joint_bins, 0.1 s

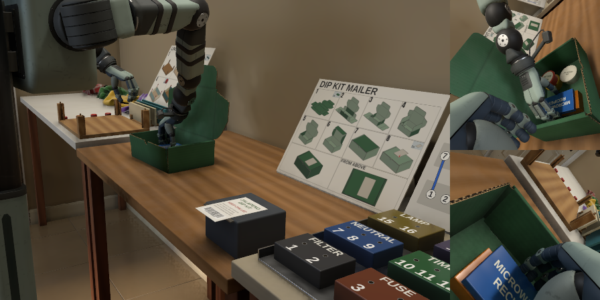R joints 101 -9 31 84 -7 -7 -74, 431 116 840, 1 0 -100, 3 100 1, 52, tips 13 5 104, 18 70 106, 4 70 105, -11 69 102. L joints 53 97 118 135 38 -9 -104, 357 258 981, 8 -11 -99, -57 81 -13, 20, tips 13 -23 104, 17 -55 105, 3 -56 106, -11 -56 102. Torso joints 784. Base. Camera -296 -1170 1198, 58 78 -25, 80 -60 0

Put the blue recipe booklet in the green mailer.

128 128 128 128 128 128 128 119 128 120 130 127 133 129 128 131 129 127 129 128 128 128 128 128 128 128 128 62 128 128 128 128 128 128 128 128 128 128 128 128 128 128 128 128
